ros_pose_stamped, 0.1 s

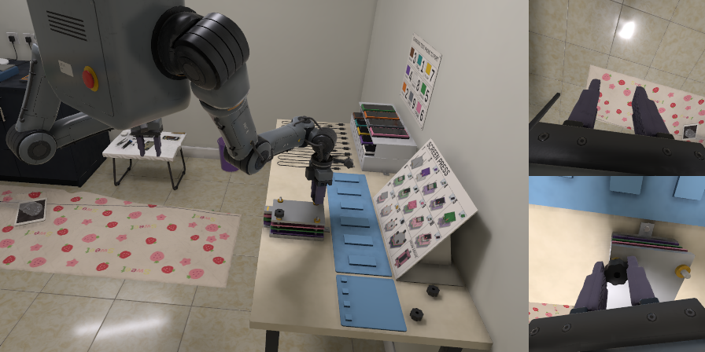R 519 -222 97, 0 0 -100, -61 -79 0, 29. L 244 292 188, 1 -1 -100, -65 76 -2, 44. Base. Camera -447 -761 828, 67 53 -52, 64 -77 3
right_pose: {position: {x: 0.5193, y: -0.2217, z: 0.0972}, orientation: {x: 0.947, y: -0.321, z: -0.002, w: 0.002}}
right_gripper: {position: 0.0291}
left_pose: {position: {x: 0.2445, y: 0.2917, z: 0.1876}, orientation: {x: -0.347, y: 0.938, z: -0.008, w: 0.004}}
left_gripper: {position: 0.0438}
base: {forward: 0.0000, left: 0.0000, turn_left: 0.000}

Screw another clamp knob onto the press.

right_pose: {position: {x: 0.5195, y: -0.2213, z: 0.0972}, orientation: {x: 0.947, y: -0.320, z: -0.002, w: 0.003}}
right_gripper: {position: 0.0400}
left_pose: {position: {x: 0.2444, y: 0.2918, z: 0.1876}, orientation: {x: -0.347, y: 0.938, z: -0.008, w: 0.004}}
